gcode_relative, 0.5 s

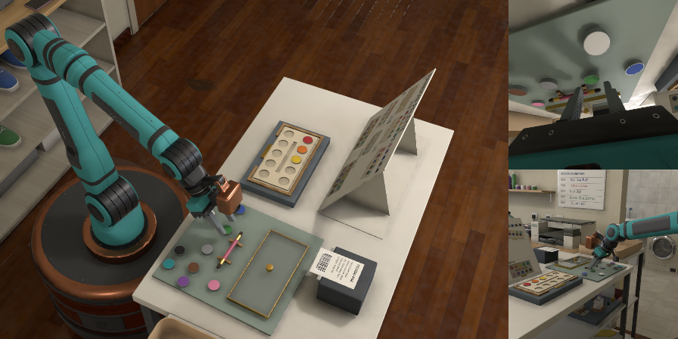R 544 120 42, 53 20 -83, -35 94 0, 38. Camera 1304 -408 1328, -51 41 -76, 63 78 0

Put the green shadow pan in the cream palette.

G91 G1 X1.0 Y1.1 Z-7.9
